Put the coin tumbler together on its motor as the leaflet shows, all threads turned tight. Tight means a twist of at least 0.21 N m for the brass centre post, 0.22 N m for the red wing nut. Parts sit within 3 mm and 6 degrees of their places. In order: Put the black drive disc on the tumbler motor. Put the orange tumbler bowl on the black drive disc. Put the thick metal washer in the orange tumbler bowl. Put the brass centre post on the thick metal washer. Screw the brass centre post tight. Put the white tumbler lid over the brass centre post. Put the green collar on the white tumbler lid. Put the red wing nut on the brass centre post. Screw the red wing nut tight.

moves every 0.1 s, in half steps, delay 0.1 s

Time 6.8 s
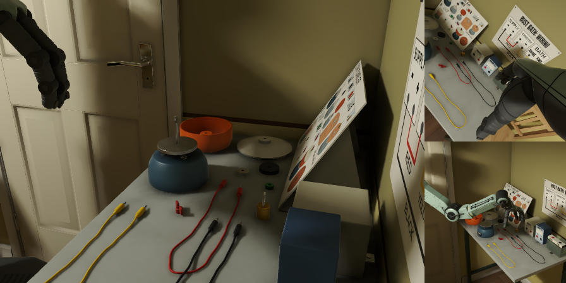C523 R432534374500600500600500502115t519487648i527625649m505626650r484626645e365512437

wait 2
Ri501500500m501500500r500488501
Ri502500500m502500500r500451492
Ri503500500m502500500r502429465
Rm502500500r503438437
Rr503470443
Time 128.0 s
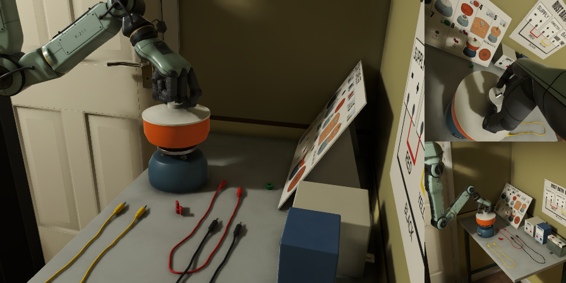C523 R476573477500600500578500437028t522523629i522589630m508553586r486548578e373555494

hold
R504486498500506500500
R510470498500512500500
R527468495500518500500
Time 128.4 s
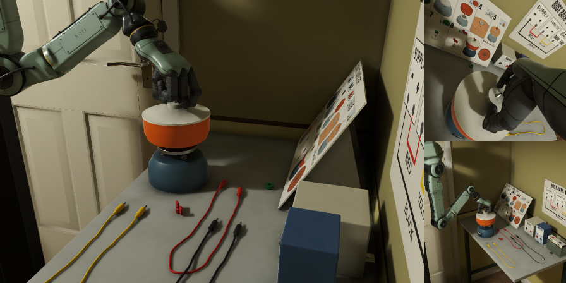C523 R477572477500600500576500435028t522523629i522589630m508552589r486549580e375555494

R546474491500524500500t500502500i500499500
R567488486500530500500t500505500i501495500
R580504484499532499500t500505500
R584516482497534500500t500505500i501496500
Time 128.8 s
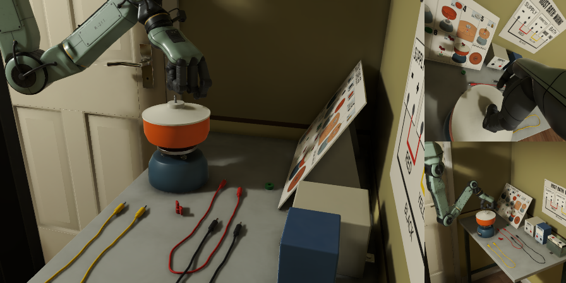C523 R486567475501600500564499423026t522525629i522587630m508552589r486549580e390554494

R583524484497536500500t500501500i500499500
R583528484499536499500t500499500i500499500
R581532482499536499500t500501500
R576534482497532497500i500497500m500500499r500500499
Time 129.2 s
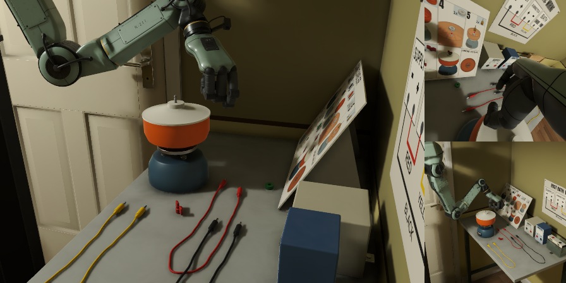C523 R505572471500600499540499408020t522528629i523584630m508552589r486549580e410549495

R570536483497530497500t500501500i500500501m500501500r501500500
R567544486499520499500i500501500m500500501
R566554484i500501500m500500501r500500501
R557568485
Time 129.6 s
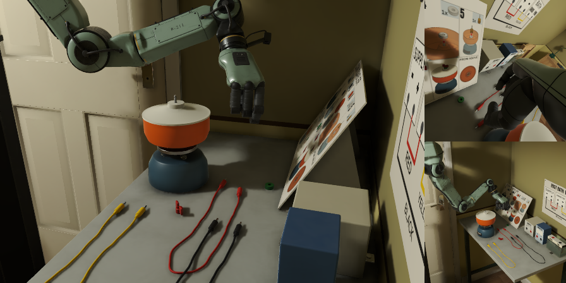C523 R521580468499600497519497402019t522529629i523583631m508553589r487549579e427541496

R543582488
R527586492
R514582497
R507572498
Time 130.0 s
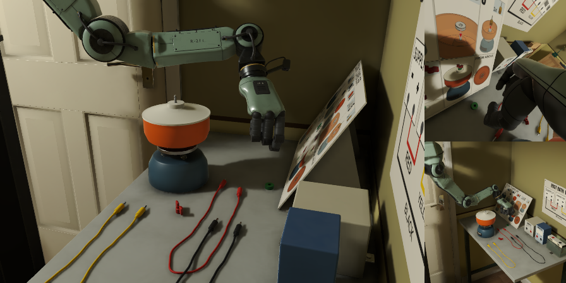C523 R531597465499600497519497402019t522529629i523583630m508552590r486549580e436535495

R503562500
R500550500
R500540500
R500526500
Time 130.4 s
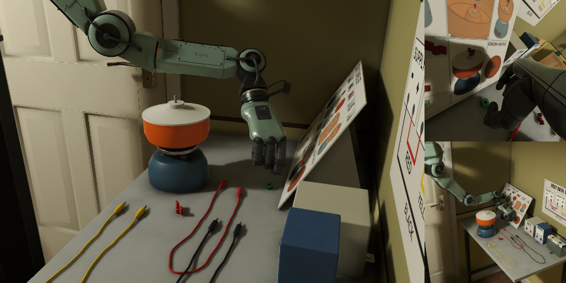C523 R532611465500600497519497402019t522529629i523583630m508552590r486549580e439532495

R500510500
hold
hold
R500516500
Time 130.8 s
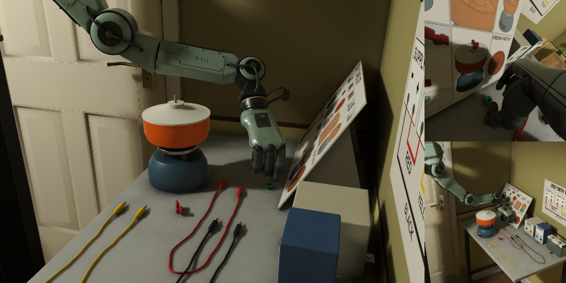C523 R532614465500600497519497402019t522529629i523583630m508552590r486549580e440531495

R500530500
R500532500
R500528500
R500522500
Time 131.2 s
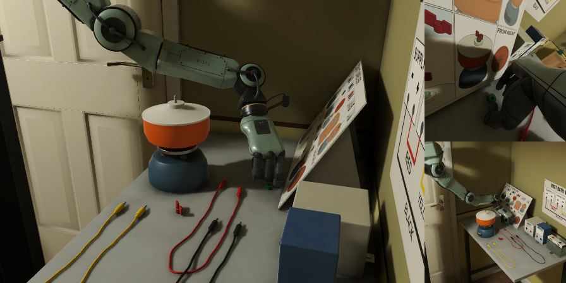C523 R532619465500600497519497402019t522529629i523583630m508552590r486549580e443528495

R499516499
R500508500
Rt500501500
hold
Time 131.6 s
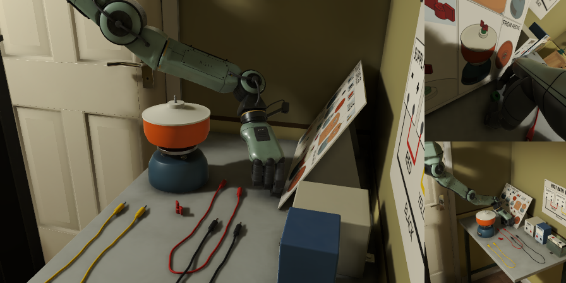C523 R532623465500600497519497402019t522529628i523583630m508552590r486549580e446525495

hold
Rt500503500i500497500
Rt500505500i500495500
hold
Ri500496501
Ri500496501
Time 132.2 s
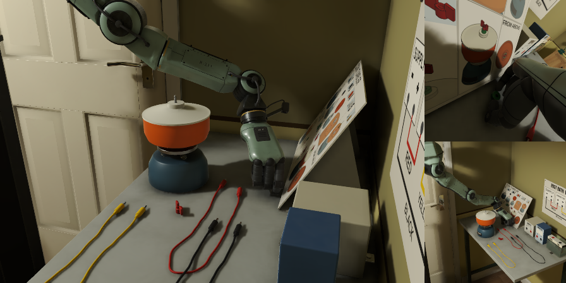C523 R532623465500600497519497402012t522534628i523579630m508552590r486549580e446525495

Ri500496501
Rt500502500i501495500
Rt500503500i501495500
Rt500504500i500495500
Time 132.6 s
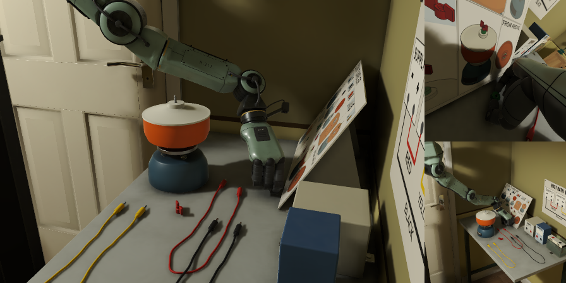C523 R532623465500600497519497402008t522536628i524574630m508552590r486549580e446525495

Rt500499500i500499500
Rt500502499i500498499m500500498r500500498
Rt501504498i501496498m500499496r500500496
R499498499t501505498i501496498
R499490499t501506498i501495498m500500496r500500496
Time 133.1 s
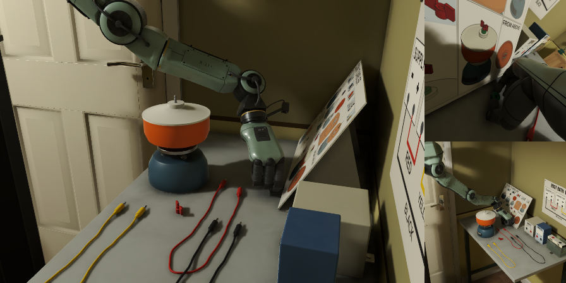C523 R532623465500600497519497402007t522537628i524572630m508552588r486549578e446525495

R500478500i501494498m500500496r500500497
R500468500501498499500m500500496r500500497
R500462500501494499500m500500496r500501497
R500456500500488500500
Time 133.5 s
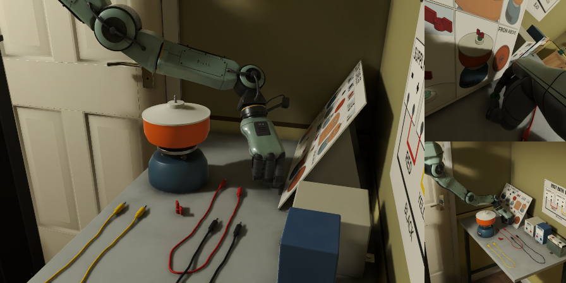C523 R532618465501600498520498402005t522537628i524572631m508552583r486549574e442530495

R500450500500480500500m500500496r500501497
R499442499500476500500
R497434500499474501500m500500497r500501497
R497428500500472500500
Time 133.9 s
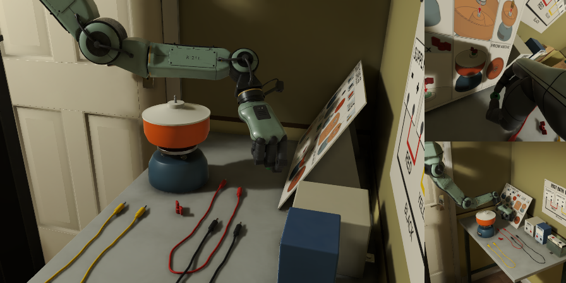C523 R532607465501600498533498406005t522537628i524572631m508552579r486550571e432537494

R494422500500470500500m500501498r500501498
R489414501500466500500
R480410504500464500500
R473412505500464500500
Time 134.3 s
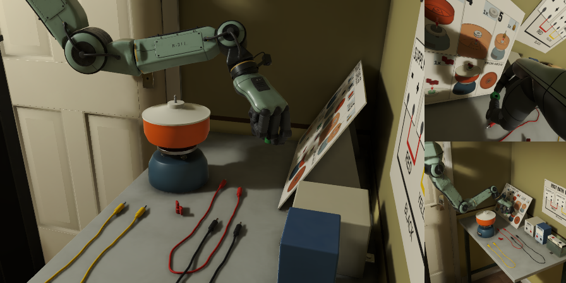C523 R531589465502600498554497416006t522537628i524572631m508553576r486551568e424542492

R462418509500464503500
R450426511500464503500
R436438514501464501500
R424450518501464501500
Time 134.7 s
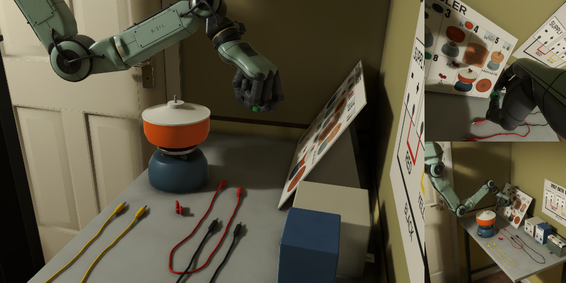C523 R522571467502600498575497434006t522537628i524572631m508553576r486551568e416547491

R417466519501462501500
R412480520501462501500
R412492520501464501500
R415496519501466501500
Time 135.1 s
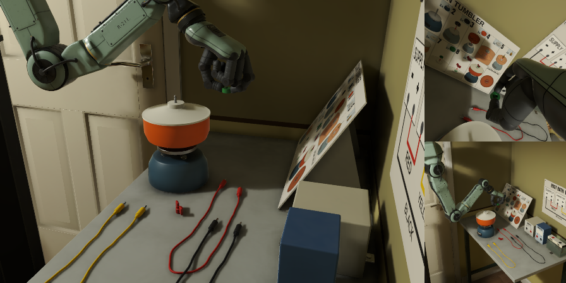C523 R504563471503600499591496458006t522537628i524572631m508553576r486551568e401552490

R422500518500470503500
R429502516500472503500
R438506514501480501500
R451508512
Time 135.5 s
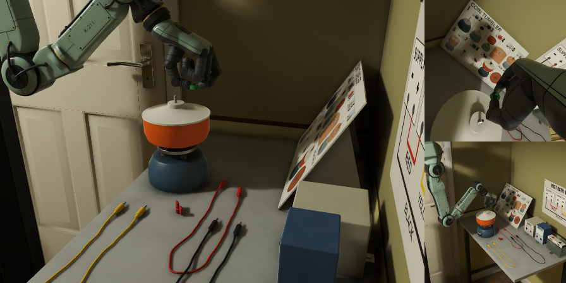C523 R487562475504600499598496481006t522537628i524572631m508553576r486551568e385555491

R462510509
R473512505
R485512502
R493506502500500503500
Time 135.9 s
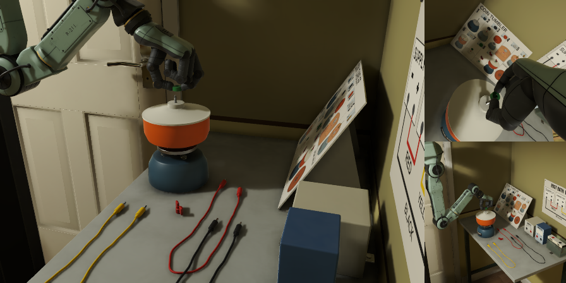C523 R478564477504600500599496484006t522537628i524572631m508553576r486551568e376555493

hold
hold
hold
R501502499
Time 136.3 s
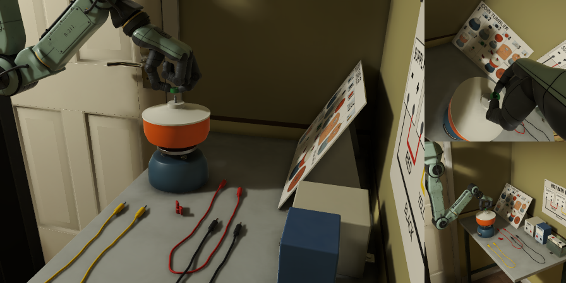C523 R477565477503600500599497484006t522537628i524572631m508553576r486551568e375555494

R501506499
R503510500
R501510499
R500510500
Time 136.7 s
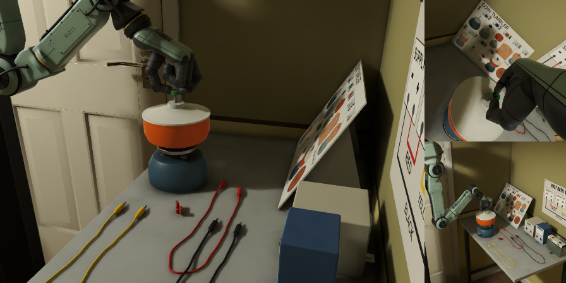C523 R477566477502600500599497484006t522537628i524572631m508553576r486551568e375555494

R500510500
R500510500
R500512500
R500500500
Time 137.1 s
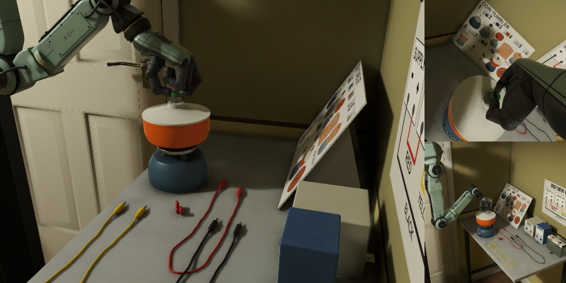C523 R477568477503600500599497484006t522538628i524572631m508553576r486551568e374555494

hold
hold
hold
hold
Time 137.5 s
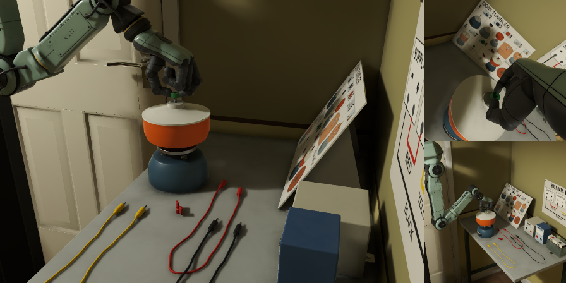C523 R477567477503600500599497484006t522537628i524572631m508553576r486551568e374555494

hold
R500508500
R500516500
R500518500
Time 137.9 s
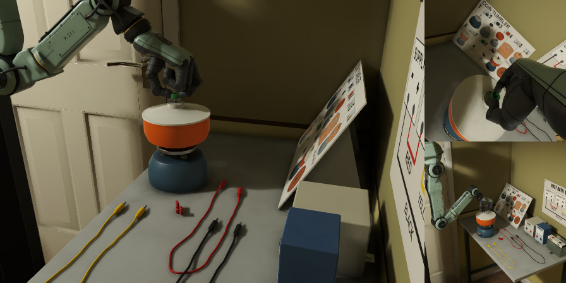C523 R477569477503600500599497484006t522537628i524572631m508553576r486551568e373555494

R500512500t500504499i500496498m500501500r500501499
R500506500t500501500i500498499r500501500
Rt500499500i500501500m500499500r500499500
Rm500499500r500499501
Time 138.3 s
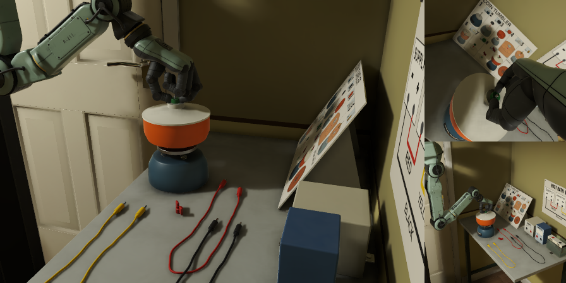C523 R477571477502600500599497484007t522537629i524572631m508554576r486552568e372555494

Rt500499499i500501500
Rt500499500i500501500
Rt500496501i500503500
Rt500494502i499508500m500500504r500499503
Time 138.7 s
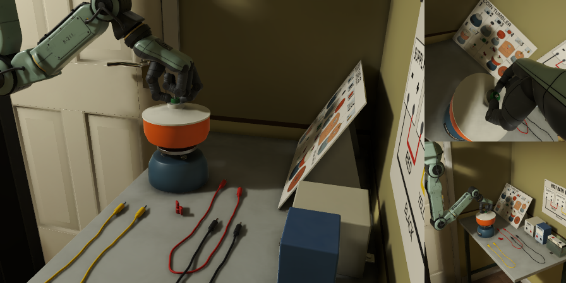C523 R477571477503600500599497484009t522535628i524574631m508553576r486551568e372555494

Rt500496500m500500507r500499506
Ri499504500m500498509r500498508
Rt500500499m500500507r500499507
Rt500502500m500500506r500499505
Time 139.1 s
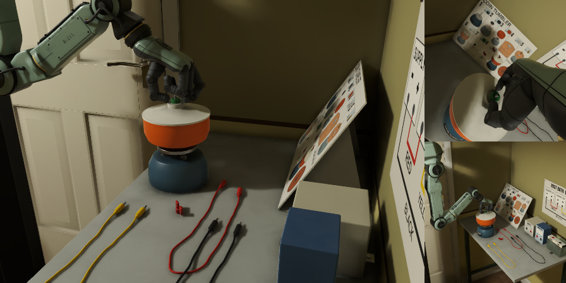C523 R477571477503600500599497484016t522531629i523581631m508551584r486549575e372555494

Rm500501504r500500503
hold
Rr500500501
R500498500500498500500m500500501
R500480500500494500500
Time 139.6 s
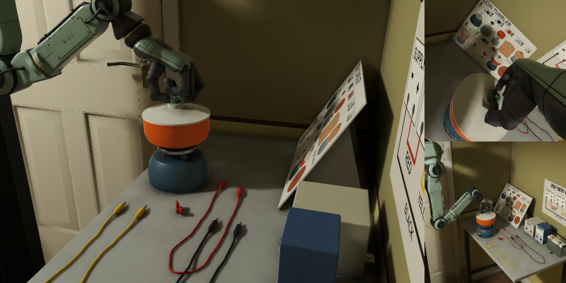C523 R477571477503600500599497484015t522533629i523580631m508552589r486549579e372555494

R501460499501488501500
R503450500502478504500
R503450500500474506500
R500468500500482503500
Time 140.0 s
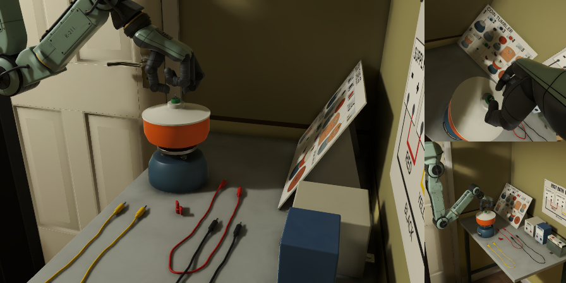C523 R477564477502600500600498494014t522533629i523580631m508552589r486548579e378555493

R500490500
hold
hold
Rt500499501i500501502
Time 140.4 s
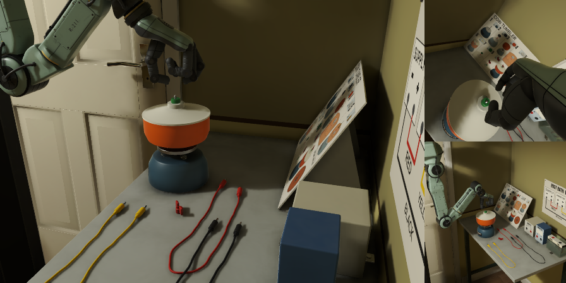C523 R477559477501600500600499502014t522533629i523580631m508552589r486548579e382555491

Rt501493510i498510512
Rt501477519i497527519
Rt500467518i497536515
Rt498465510i499530506
